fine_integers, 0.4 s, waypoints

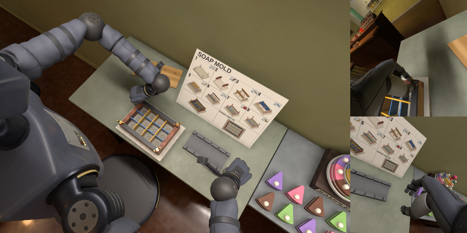R 440 -373 198, -1 0 -100, 100 -1 -1, 36, tips 15 21 125, 24 72 126, 6 72 126, -10 40 66, -21 39 59. L 403 122 93, 0 -1 -100, 66 -76 1, 0, tips 28 -38 123, 16 -58 124, 6 -44 67, -10 -40 59, -21 -40 54. Base. Camera 200 -334 1054, 25 28 -93, 75 -66 1
43969,-37306,19796,-22230,-22109,53,3581,1484,2144,12475,2427,7227,12555,634,7225,12579,-991,4021,6583,-2095,3866,5939,40257,12245,9302,29368,10968,-35,0,2804,-3769,12304,1591,-5784,12426,629,-4379,6681,-989,-3989,5931,-2142,-3989,5384,0,0,0

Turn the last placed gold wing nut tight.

44004,-37170,19832,-22232,-22112,77,3524,1496,2146,12477,2425,7232,12553,632,7230,12576,-1000,3944,6522,-2139,3901,5872,40316,12346,9202,27280,15464,-46,842,1883,-2903,12447,1497,-6379,12522,629,-4381,7162,-985,-3897,6302,-2150,-3940,5689,-1,0,-2
